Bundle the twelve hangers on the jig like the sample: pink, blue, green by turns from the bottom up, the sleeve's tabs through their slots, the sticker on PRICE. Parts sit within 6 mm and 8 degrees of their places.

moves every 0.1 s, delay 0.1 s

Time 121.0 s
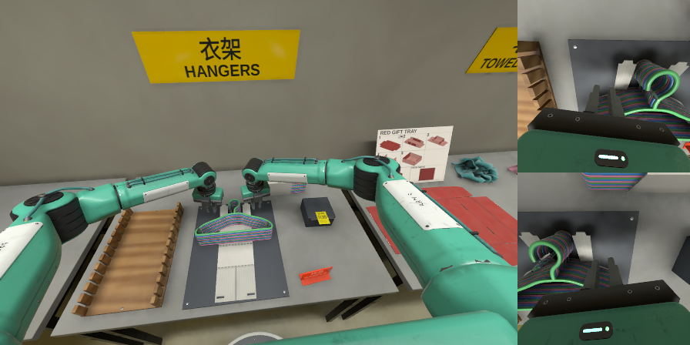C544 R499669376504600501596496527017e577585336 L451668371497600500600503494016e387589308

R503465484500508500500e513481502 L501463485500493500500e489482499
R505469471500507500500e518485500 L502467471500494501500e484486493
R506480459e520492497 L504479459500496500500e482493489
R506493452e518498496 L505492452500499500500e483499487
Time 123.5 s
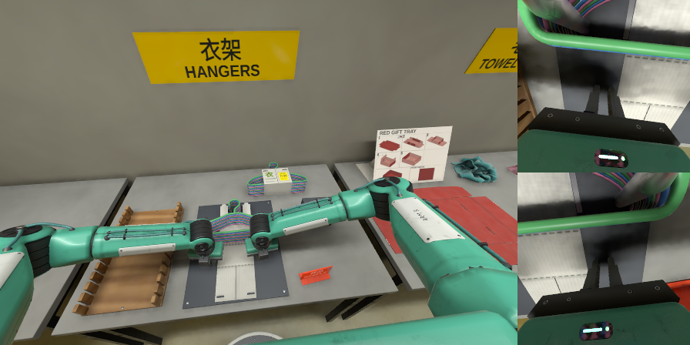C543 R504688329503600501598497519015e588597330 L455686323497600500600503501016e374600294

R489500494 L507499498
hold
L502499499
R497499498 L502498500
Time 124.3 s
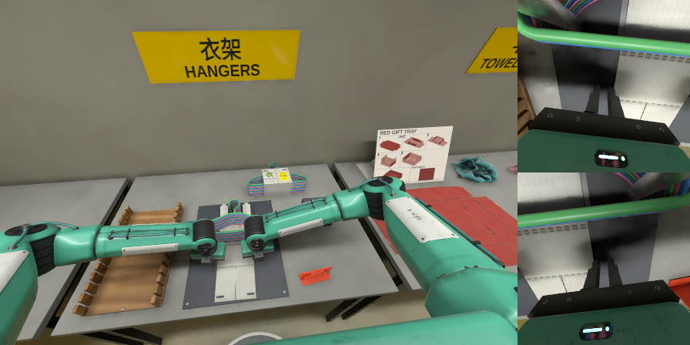C543 R501687327504600501598496518016e585598330 L457686323496600500600504501015e376600295

R498490502500506501500 L503490503501494499500
R497489503500508501500 L502489504501491499500
R497488504500510501500 L502488505500489499500
R498486506500513501500 L502486506500487499500
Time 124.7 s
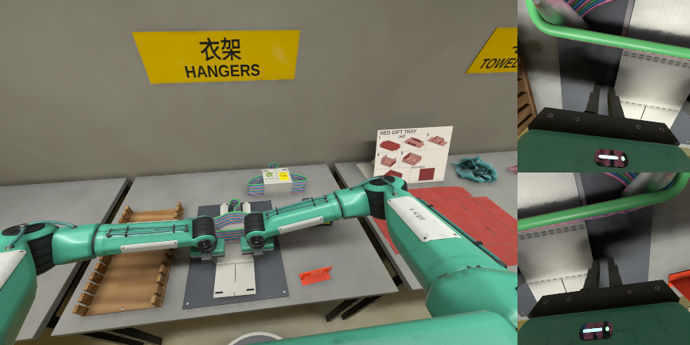C543 R501684328504600501599496509016e586597331 L457683324496600499599504510015e376599295

R498484507500514501500 L502484508501487499500
R498483509500509501500e501492503 L502483510501492499500
R497482510e500488505 L502482512
R497483512 L502483513
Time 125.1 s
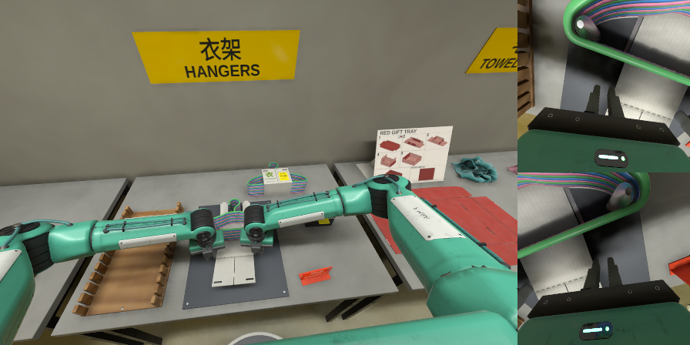C543 R501679332504600500600496493016e587595331 L457677327496600499597504526015e375598295

R497486512 L502486513
R496488512 L502488513501499499500e502492506
R496490511 L502490512
R497493508 L502493509
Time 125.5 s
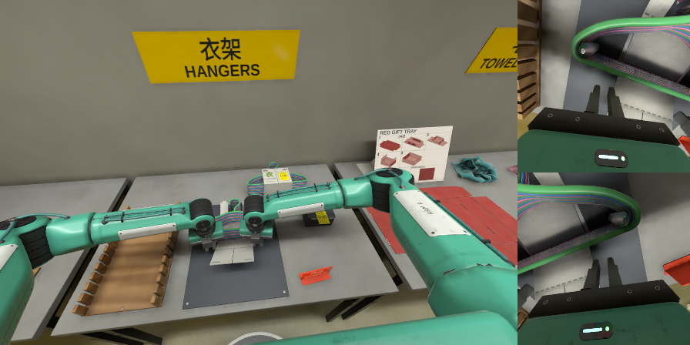C543 R501673337504600499600496492015e587592332 L456672332496600499596505526015e375595297

R498495505 L502495506
R503497502 L497497502
R508498500 L493498499
L494499498
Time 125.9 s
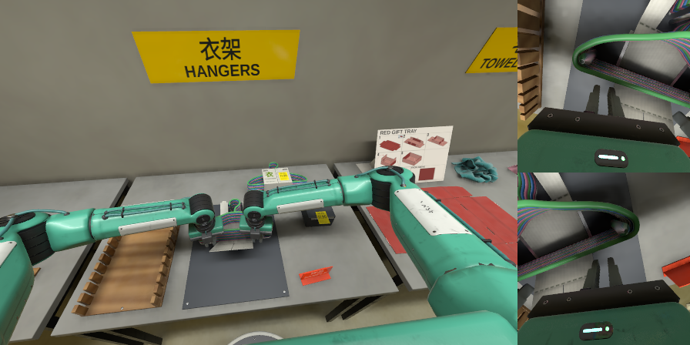C543 R501672339504600499600496492017e587591333 L455670335496600499596504526016e375593298

R503498499
L500499499
R501499500 L500499499
hold
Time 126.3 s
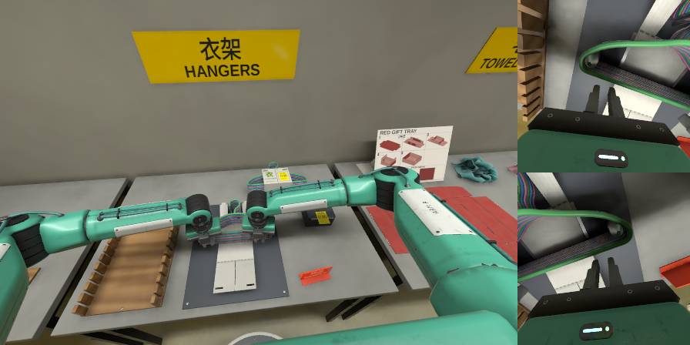C543 R502672339503600500600497492017e589590332 L454670334497600499596503527016e374593296

hold
R504500486505499500500 L500489497500499500500
R507502472510497501500 L500478496500499499500
R510503460514495501500 L501470497500499498500
R511504454517494501500e504508496 L503467501501499498540
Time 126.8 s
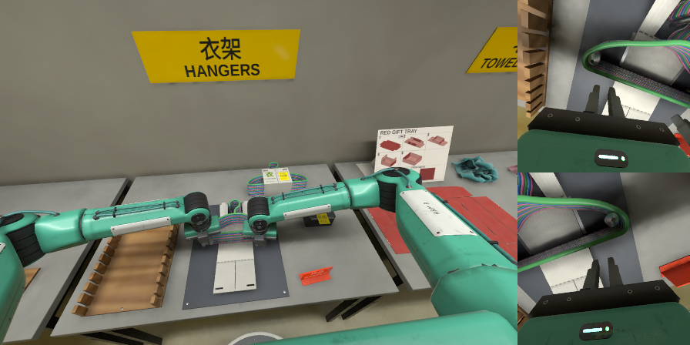C544 R504672334503600507600498494017e591591331 L454666333497600499596503527016e372591295

R511504451518493501500 L506472513501501498540
R511503451518493501500 L509480525500504499540e511488515
R510504452518494501500 L510489533500506500540
R506505454518495501533 L511494535500507500523
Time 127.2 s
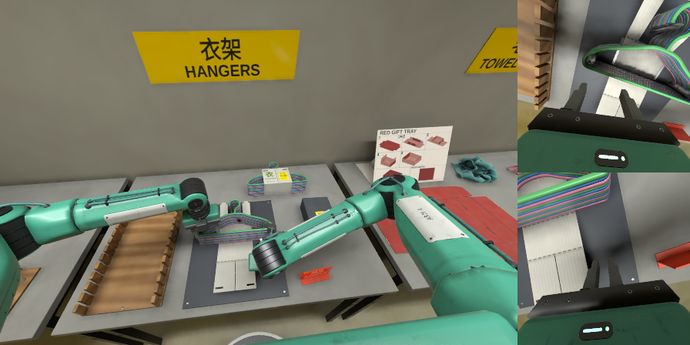C543 R508674314499595532600500504017e592597329 L456655339500600500597500526071e373586299

R497508458518496501500e466536491 L511497534500507500500
R486509463519498501500e452539488 L511497534500506500500
R473510470518499501500e445539484 L510498534500505500500
R463510474516500502500e441536480 L510498535500504500500
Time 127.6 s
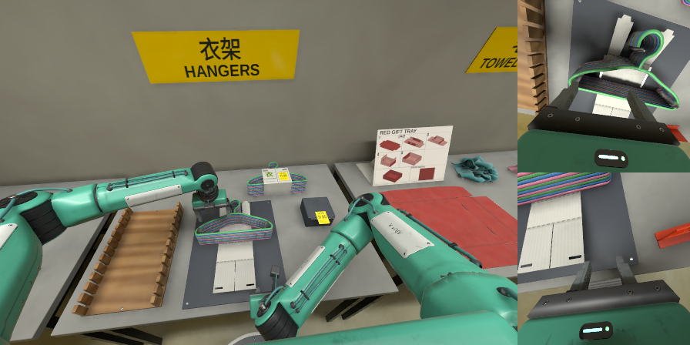C543 R507677296495583556600500509050e577612325 L460653354500600499599500516094e381585306

R456507484512500501500e445525482 L510499535499503500500
R454504495507500500500e454513487 L511500534499503500500
R465505511503500500500e475501497 L511501534499502500500
R479506522e493493506 L510502534
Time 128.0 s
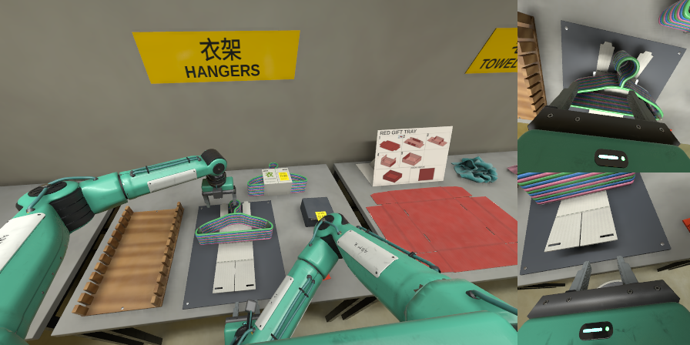C543 R489681289494571570600500509050e554624317 L465653370500600497599500511094e393585313

R489498525e502487511 L511502534499500500500
R494487521e505485512 L511502534498500500500
R498477515e505484512 L510506532
R499471510e504484512 L509512528499500500500
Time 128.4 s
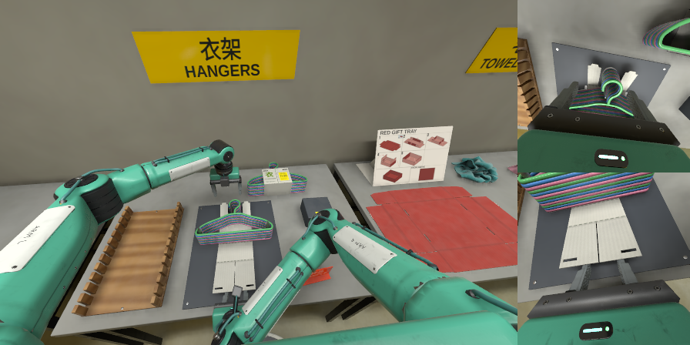C543 R482680299494571570600500509050e552620320 L469655384500600494599500510094e407585319

R499469510e504483512 L506521521498500500500
R499469514e506482513 L504529513
R499469521e508478514 L502535505499500500500
R498469526e511476515 L501537500499500500500
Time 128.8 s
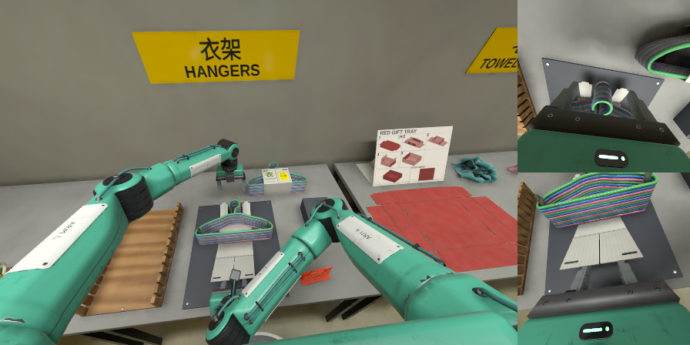C543 R481667304493571570600500510050e554613325 L472663395501600491600500510094e422588322

R497470531e513474515 L501535497499500500500
R497472533e514474514 L500532495499500500500
R497477536e515475513 L500523494499500500500
R496482539e516477511 L500515492499500500500
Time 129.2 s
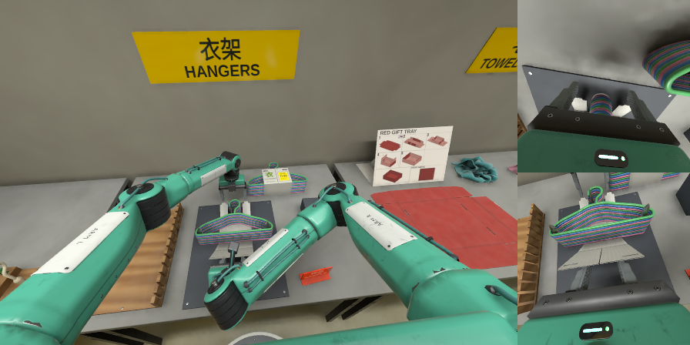C544 R480655317494571570600500509050e558603331 L472679394501599489600500510094e431596321

R496487541e516479509 L500509492499500500500
R495491541501500501500e515481507 L500503493499500500500
R496495537e512486505 L501493491498500500500
R497498531e509491503 L501482488496500499500
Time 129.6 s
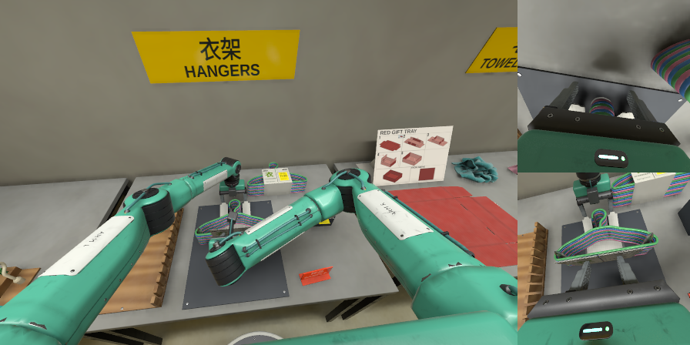C544 R479649335494571570600500509050e564594334 L472684392501599487600500510094e433598320

R498501522e507495502 L501478487494500499500
R498502515 L501479487493500499500
R499503512 L502481485491500499500
R499503513 L502482484490500499500
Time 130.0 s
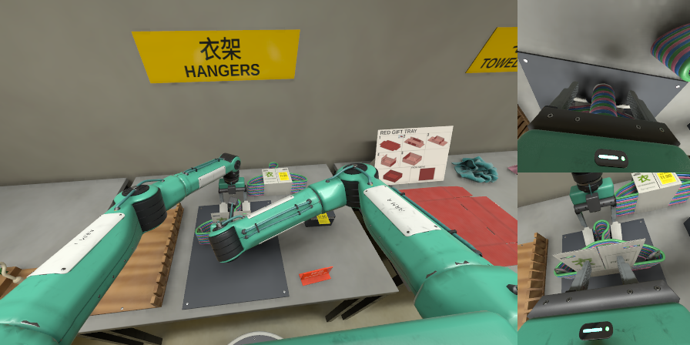C544 R478649345493570571600500509050e567591335 L473676387502598479600500510094e427596320

R499504514 L503484483489500499500
R499504514 L502486482489500499500
R499505513e501497501 L502493479489500499500
R499504512 L502502477490500499500
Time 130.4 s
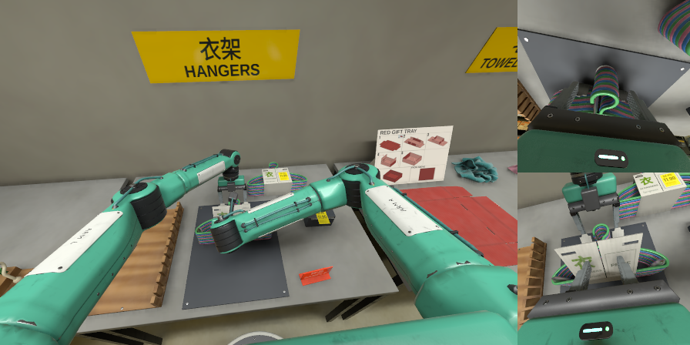C544 R477651352493570571600500509050e568591335 L473670381503593465600500510094e428594321

R499503512 L502508479491500499500
R499502511 L502508483493500499500
R499501511 L502506487495500500500
R499500510 L501504491497500500500
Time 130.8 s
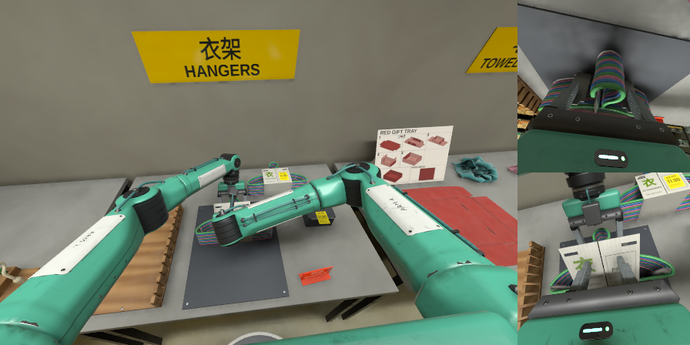C544 R477653357493570571600500509050e568590336 L474672373505588453600500510094e429598319

R499500509 L500502494
R499500508
R500500505
hold
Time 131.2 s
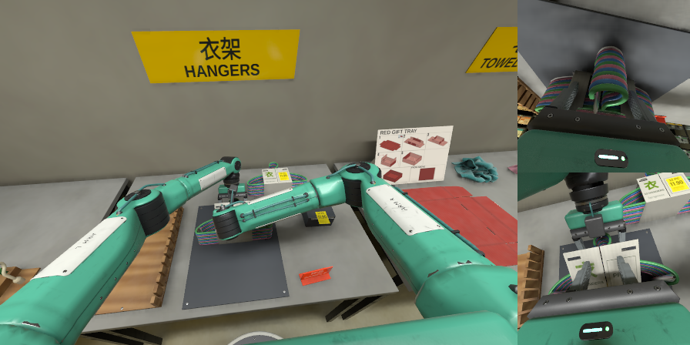C544 R476653361493570571600500509050e568590336 L475673371505587450600500510094e429599319

hold
R500499499
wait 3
R499500499
hold
hold
